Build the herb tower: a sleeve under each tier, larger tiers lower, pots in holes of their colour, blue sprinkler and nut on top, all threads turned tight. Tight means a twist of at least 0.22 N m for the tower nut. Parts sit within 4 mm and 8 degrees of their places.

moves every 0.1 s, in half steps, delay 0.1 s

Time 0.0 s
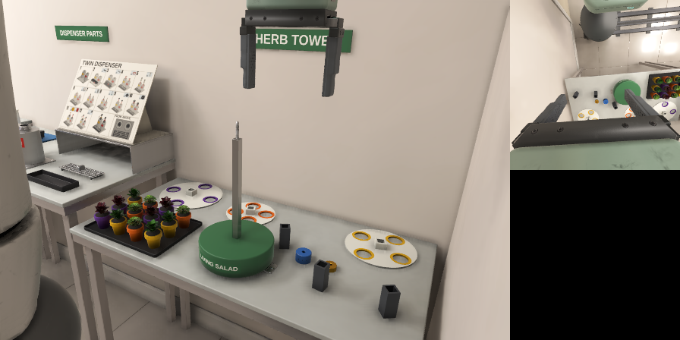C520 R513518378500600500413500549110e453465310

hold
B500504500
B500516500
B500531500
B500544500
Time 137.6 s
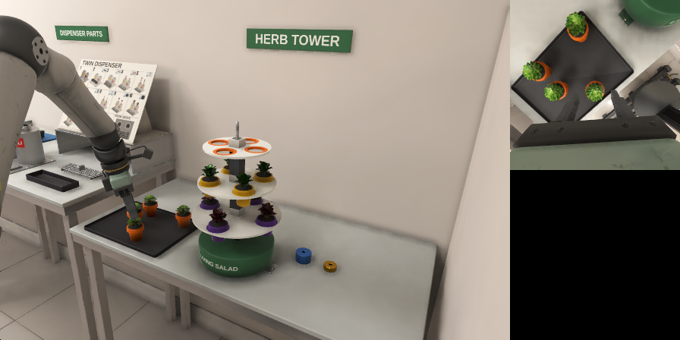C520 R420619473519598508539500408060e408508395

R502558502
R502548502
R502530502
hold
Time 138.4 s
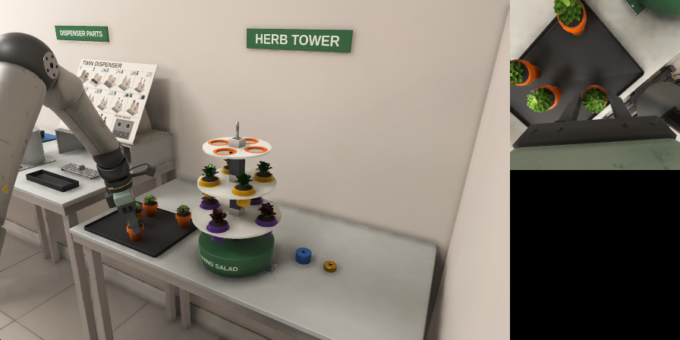C520 R420629473519598508539500408046e408513400

hold
hold
R500500500500500500495
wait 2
R500472500
R502440500
R511408495
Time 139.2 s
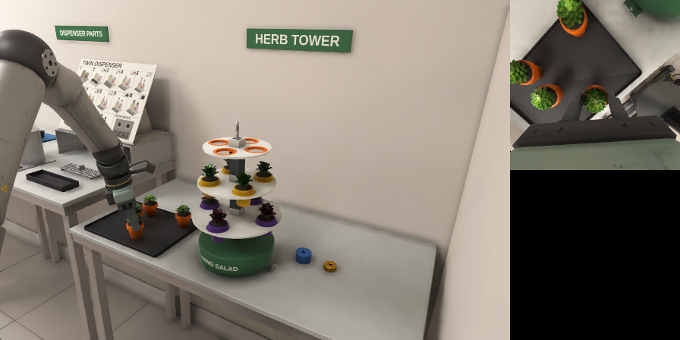C520 R420623473519598508539500408046e409510397

R523390489500502500500
R532380482500504500500
R540382479500504500500
R550384476500504500500
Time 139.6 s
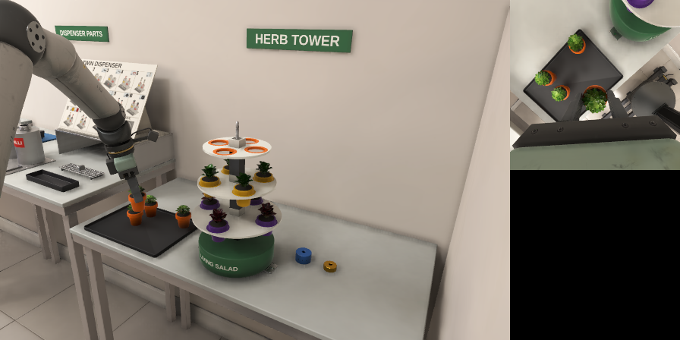C520 R426601471519598508538500407046e412502388

R555388474500504500500
R559392471498504500500e509472451
R565396469498506500500
R571400468
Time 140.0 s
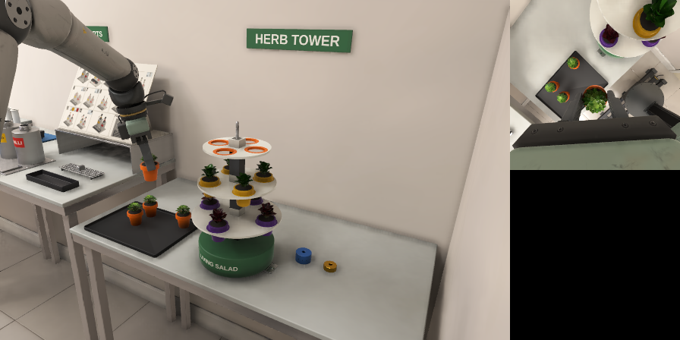C520 R438577465519598507535500406046e415494376

R579406465500504500500
R583412465500506500500
R588418462
R596428459500504500500
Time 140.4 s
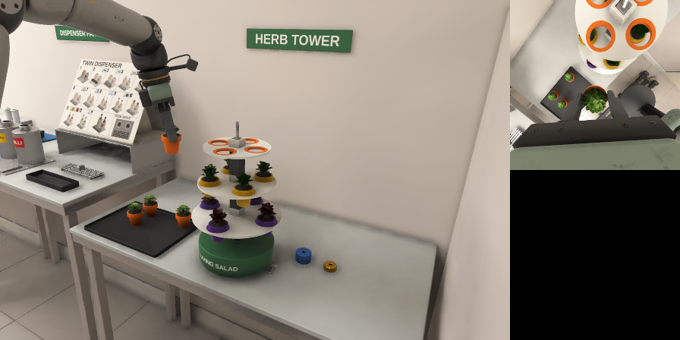C520 R458554456520598507531501405046e420490366

R600440457500506500500
R604462456500506498500
R602482459
R575510470500502500500
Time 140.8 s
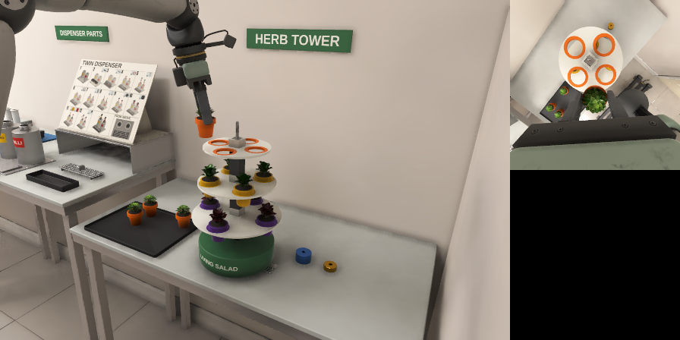C520 R478545448520598506528501404046e424490364

R542530481
R517524492
hold
hold
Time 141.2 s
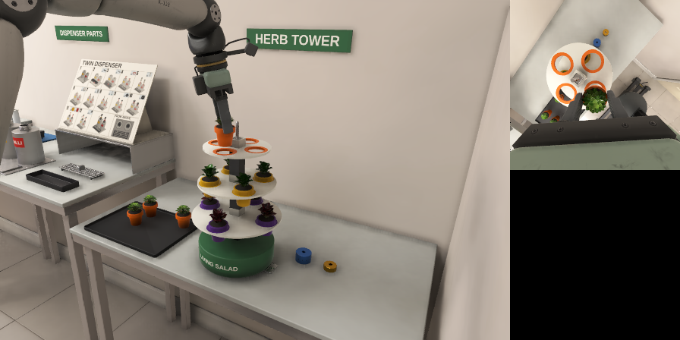C520 R487549444520598506527501404046e428490364

hold
hold
R500518502498500498500
R500536502
R498544502498500498500
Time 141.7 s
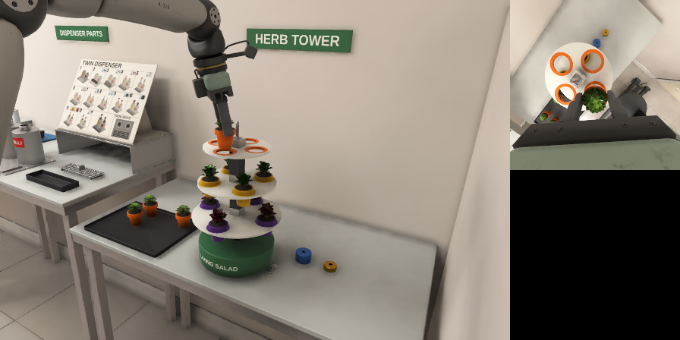C520 R487552445521598505527499404046e428490364

R498540500
R500534500
R500524500
R500512500
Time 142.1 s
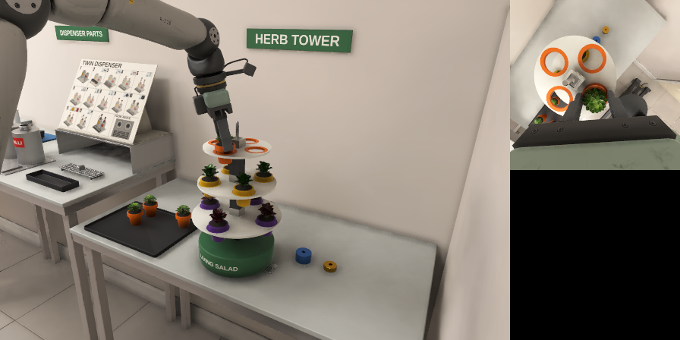C520 R487560445521598505527499404046e428491365

hold
hold
R500500500500500500513
hold
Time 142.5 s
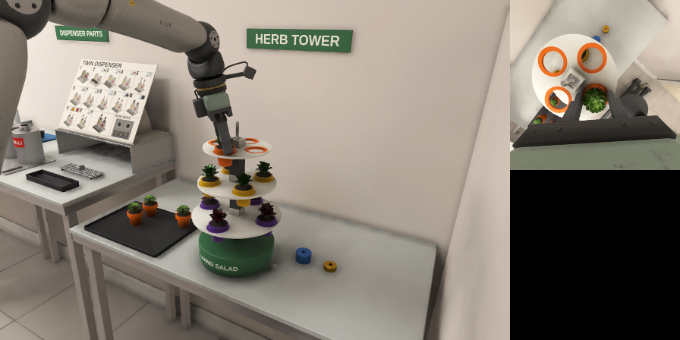C520 R486561445521598505527499404046e428491365

hold
hold
R500494500
R496470498
R490444499
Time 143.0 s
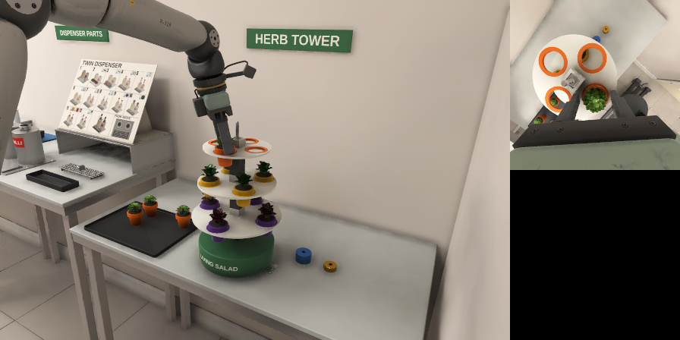C520 R486558445521598505527499404059e428490364

R482436500
R470444505
R442476519
R413512532
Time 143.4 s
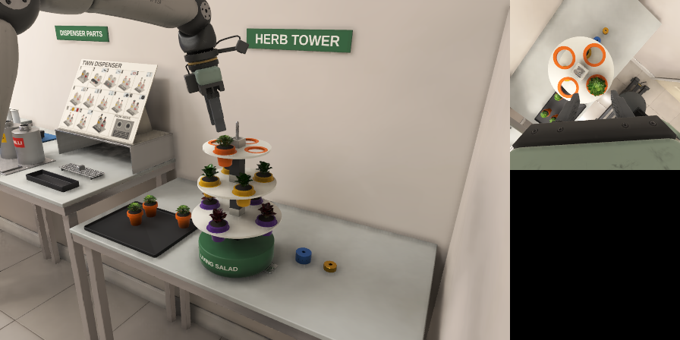C520 R481547445521598505527499404059e426490363

R400540541500498500500
R400554545500496500500
R403564549500494500500
R405568551500494502500e476512535
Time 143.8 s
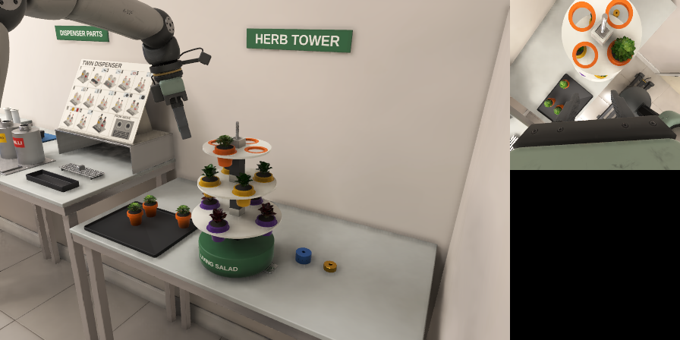C520 R459556454521598505529499404059e421489364

R411572552500496502500
R414574556500496500500
R418578559502496500500
R420578561502494502500
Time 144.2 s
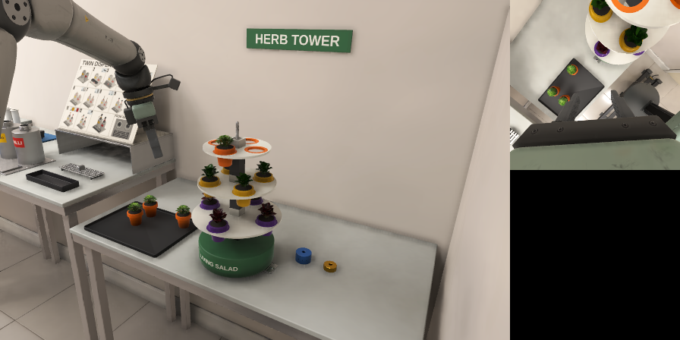C520 R437575468521598506533499406059e415495377

R426580562500494502500
R431582564500494500500
R435588568
R443590567502496502500
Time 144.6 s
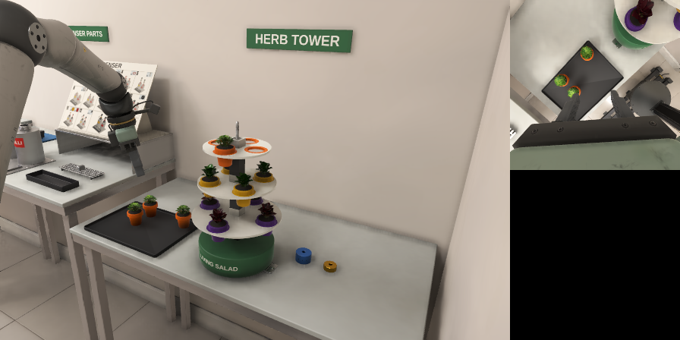C520 R423591480520598507536499407059e412502388

R451594566502494502500
R460592559
R475582543e481560548
R490562523
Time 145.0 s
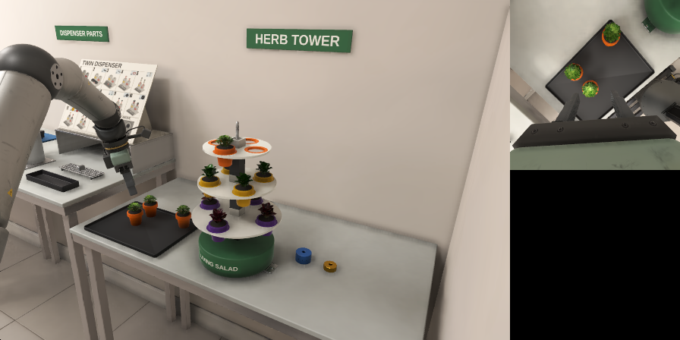C520 R413613494519598507539499408059e407521406

R497532508
hold
hold
hold
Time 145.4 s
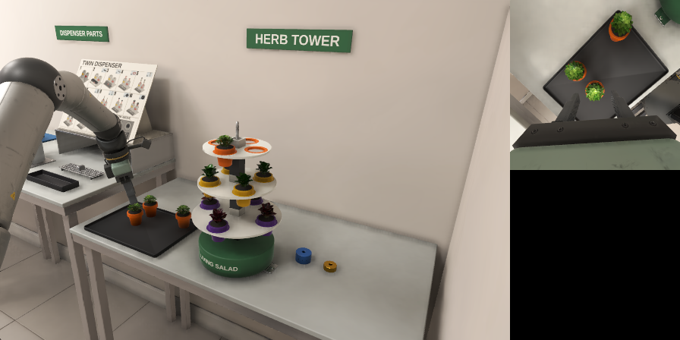C520 R412617495519598508539500408059e406523408

hold
R502526502
R502550504
R502560504
R502548502500498500500
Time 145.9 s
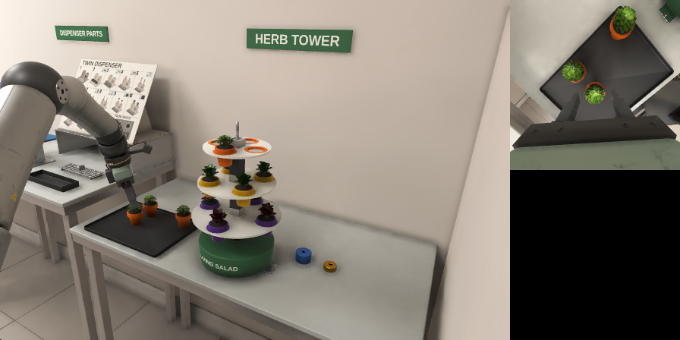C520 R413624496519598508539500408059e406527410

R502530500
hold
hold
R500500500500500500483
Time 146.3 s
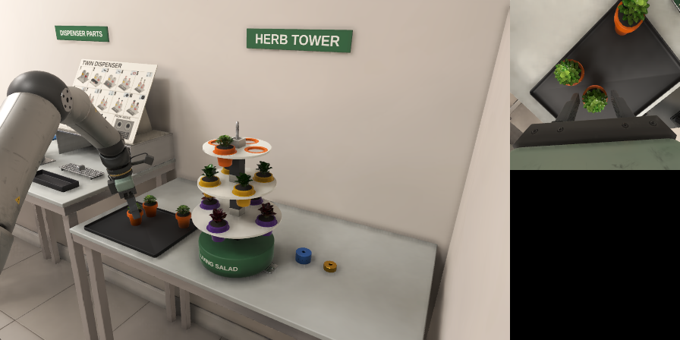C520 R413629496519598508540500408059e406529411

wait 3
R500500500500500500495
hold
hold
R500472500
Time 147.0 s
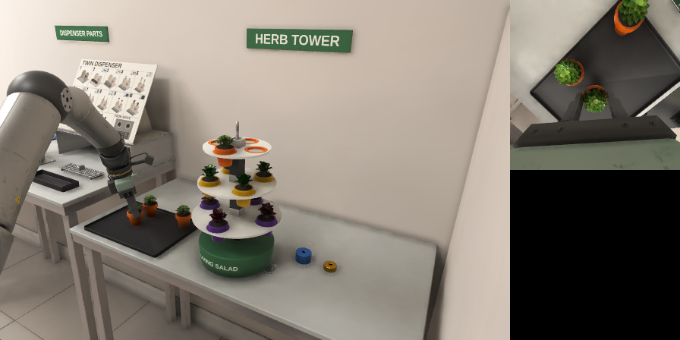C520 R413629496519598508540500408045e406529411

R504438496
R514410480
R526396463
R539390451500502500500
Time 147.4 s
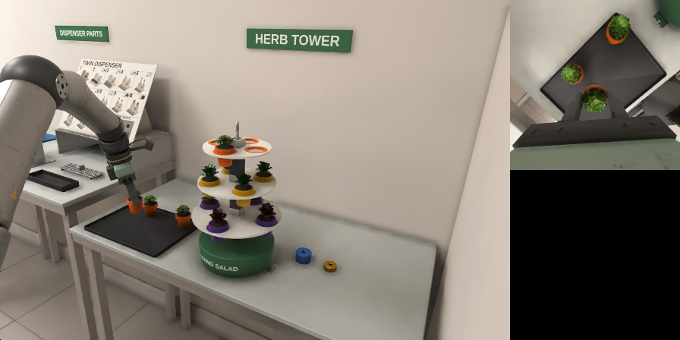C520 R416612491519598508540500408045e408518404

R551392448500504500500
R559398449498504500500e517440438
R563400453498506500500
R567402454498506500500
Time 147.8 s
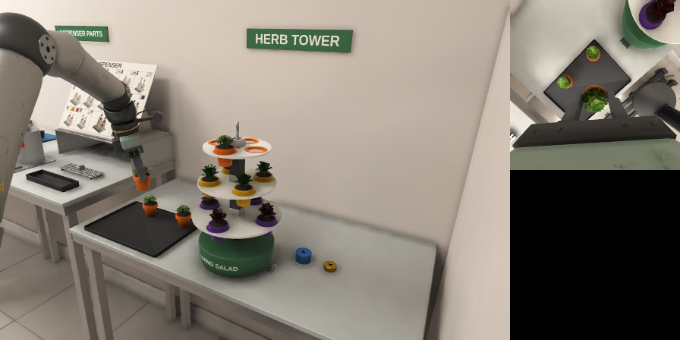C520 R428589481519598508537500407045e413504390

R576402457500506500500
R578406461500506500500
R580410463500506500500
R585412465500506500500
